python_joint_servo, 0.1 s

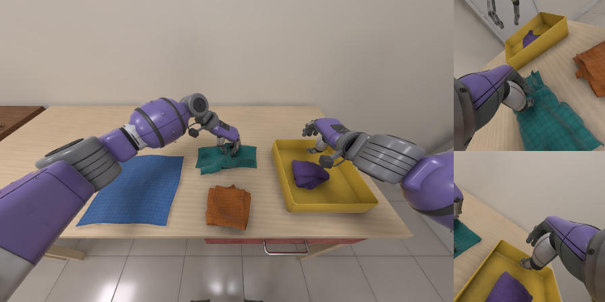R joints 54 72 -39 132 16 -57 67, 518 -260 954, 42 0 -91, 91 1 42, 39, tips 15 20 124, 21 74 125, 4 74 126, -12 75 121. L joints 92 20 -69 68 91 -66 -51, 565 -4 850, 0 1 -100, -4 100 1, 0, tips 16 -44 121, 21 -58 124, 4 -60 124, -13 -57 122. Torso joints 413. Base. Head 0 48. Camera 171 0 1292, 67 0 -74, 0 -100 0
right.servo_j([0.936, 1.262, -0.676, 2.302, 0.282, -0.997, 1.167])
right.gripper.move(0.039)
right.move_thumb(0.015, 0.020, 0.124)
right.move_index(0.021, 0.074, 0.125)
right.move_middle(0.004, 0.074, 0.126)
right.move_ring(-0.012, 0.075, 0.121)
left.servo_j([1.606, 0.357, -1.207, 1.181, 1.593, -1.145, -0.890])
left.gripper.move(0.000)
left.move_thumb(0.016, -0.044, 0.121)
left.move_index(0.021, -0.058, 0.124)
left.move_middle(0.004, -0.060, 0.124)
left.move_ring(-0.013, -0.057, 0.122)
torso.move(0.413)
base.move(0.000, 0.000, 0.000)
head.move(0.002, 0.837)

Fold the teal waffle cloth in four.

right.gripper.move(0.040)
right.move_thumb(0.015, 0.019, 0.124)
left.servo_j([1.616, 0.360, -1.202, 1.191, 1.595, -1.158, -0.878])
left.move_thumb(0.017, -0.051, 0.118)
left.move_index(0.020, -0.052, 0.122)
left.move_middle(0.004, -0.058, 0.123)
